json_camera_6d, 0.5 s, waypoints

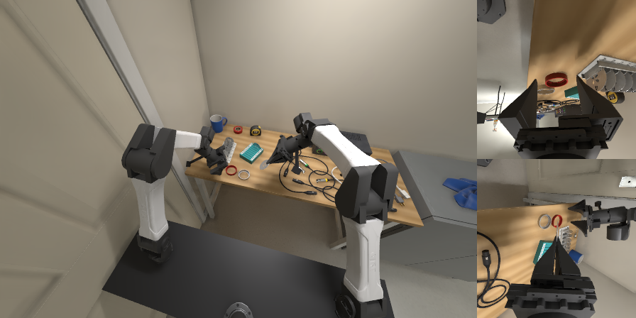R 128 15 672, -68 34 65, -68 -61 -39, 0. L -106 47 835, 52 42 74, -19 -79 58, 75. Camera 1501, 0 -63 -78
{"right": {"position": [0.128, 0.015, 0.672], "rotation": [-0.263, 0.710, -0.653, -0.685, -0.614, -0.393], "gripper": 0.000}, "left": {"position": [-0.106, 0.047, 0.835], "rotation": [-0.834, 0.440, 0.332, -0.185, -0.792, 0.582], "gripper": 0.075}}

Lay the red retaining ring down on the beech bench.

{"right": {"position": [0.128, 0.016, 0.672], "rotation": [-0.263, 0.711, -0.652, -0.684, -0.614, -0.394], "gripper": 0.000}, "left": {"position": [-0.060, 0.048, 0.850], "rotation": [-0.839, 0.408, 0.359, -0.120, -0.784, 0.609], "gripper": 0.074}}
